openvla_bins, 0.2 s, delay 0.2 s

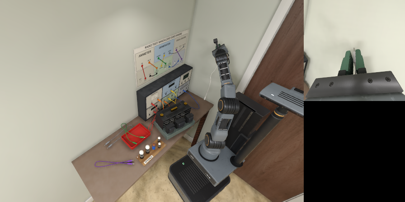R 518 -415 1138, 22 -68 70, 69 -39 -61, 11. Base. Camera 1039, 1 -73 -68

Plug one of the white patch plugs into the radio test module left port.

128 128 128 128 128 128 0 128 128 128
